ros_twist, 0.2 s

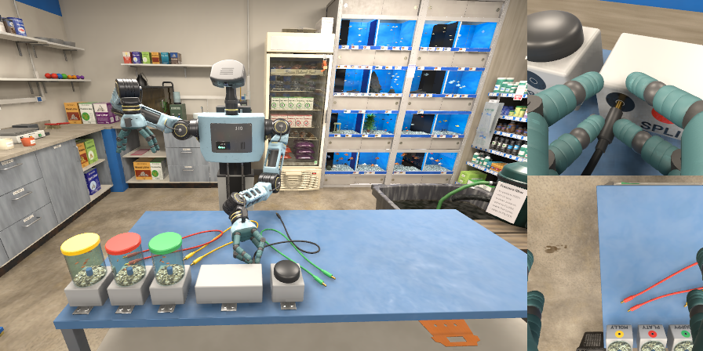R 336 -346 1165, 0 0 -100, 0 100 0, 112, tips 19 -66 131, 19 66 131, -19 66 131, -19 -66 131. L 690 95 920, 89 29 -36, 30 -95 -2, 15, tips 19 15 131, 19 -16 131, -19 -15 130, -19 6 125. Base. Camera 1286 94 1411, -93 5 -35, 5 100 1

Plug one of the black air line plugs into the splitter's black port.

right_twist: {linear: {x: 0.000, y: 0.000, z: 0.000}, angular: {x: 0.00, y: 0.00, z: 0.00}}
right_gripper: {position: 0.112}
right_thumb: {thumb_x: 0.000, thumb_y: 0.000, thumb_z: 0.000}
right_index: {index_x: 0.000, index_y: 0.000, index_z: 0.000}
right_middle: {middle_x: 0.000, middle_y: 0.000, middle_z: 0.000}
right_ring: {ring_x: 0.000, ring_y: 0.000, ring_z: 0.000}
left_twist: {linear: {x: 0.026, y: 0.001, z: 0.002}, angular: {x: 0.00, y: 0.00, z: 0.00}}
left_gripper: {position: 0.015}
left_thumb: {thumb_x: 0.000, thumb_y: 0.000, thumb_z: 0.000}
left_index: {index_x: 0.000, index_y: 0.000, index_z: 0.000}
left_middle: {middle_x: 0.000, middle_y: 0.000, middle_z: 0.000}
left_ring: {ring_x: 0.000, ring_y: 0.000, ring_z: 0.000}
cmd_vel: {linear: {x: 0.000, y: 0.000}, angular: {z: 0.00}}
